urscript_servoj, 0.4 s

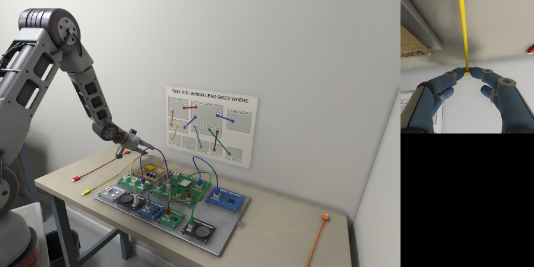R joints -40 37 122 32 -32 -101, 832 364 68, 73 26 -63, -30 95 4, 9, tips 18 -12 145, 18 13 146, -18 32 147, -18 -33 147. Torso joints 369. Base. Camera 435 -581 531, 57 74 -35, 80 -60 3
servoj([-0.7061, 0.6505, 2.1214, 0.5591, -0.5549, -1.7667])
rq_move(237)
set_thumb([0.018, -0.012, 0.145])
set_index([0.018, 0.013, 0.146])
set_middle([-0.018, 0.032, 0.147])
set_ring([-0.018, -0.033, 0.147])
set_torso([0.369])
set_base([0.000, 0.000, 0.0000])

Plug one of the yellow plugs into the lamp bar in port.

servoj([-0.6546, 0.3765, 2.1888, 0.2242, -0.2189, -1.4523])
rq_move(255)
set_thumb([0.018, 0.021, 0.124])
set_index([0.018, -0.034, 0.110])
set_base([0.000, 0.000, 0.0002])
